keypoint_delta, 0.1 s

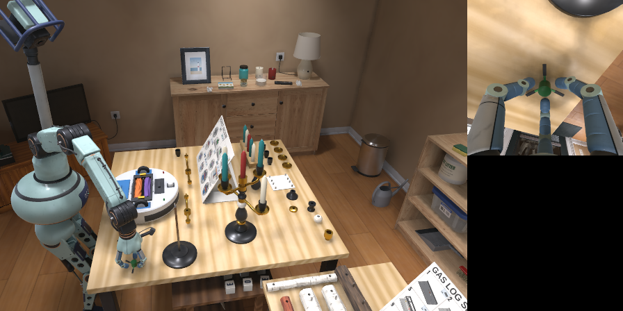R -369 1058 896, 0 100 1, 7 1 -100, 39, tips 0 -28 147, 24 14 147, -24 14 147. Base. Camera 1080, 1 53 85, 100 -2 0

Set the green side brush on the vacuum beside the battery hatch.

R500500500500499495500499504t500506500i496498501m504498501 B500500500
